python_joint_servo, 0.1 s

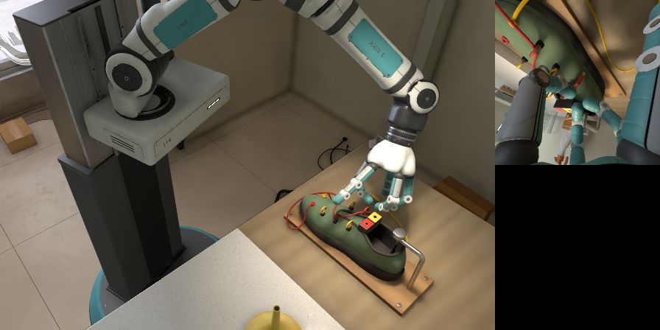R joints -21 43 87 -33 65 57, 631 88 106, 3 -53 -85, 95 -24 18, 16, tips 0 -16 132, 113 -37 129, 9 13 132, -9 13 133, -106 -34 136. Torso joints 736. Base. Camera 730 -590 825, -39 61 -69, 84 54 0
arm.servo_j([-0.369, 0.751, 1.525, -0.584, 1.130, 0.991])
arm.gripper.move(0.016)
arm.move_thumb(0.000, -0.016, 0.132)
arm.move_index(0.113, -0.037, 0.129)
arm.move_middle(0.009, 0.013, 0.132)
arm.move_ring(-0.009, 0.013, 0.133)
arm.move_little(-0.106, -0.034, 0.136)
torso.move(0.736)
base.move(0.000, 0.000, 0.000)

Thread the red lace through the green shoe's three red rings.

arm.servo_j([-0.388, 0.787, 1.520, -0.652, 1.143, 0.934])
arm.move_little(-0.110, -0.035, 0.131)
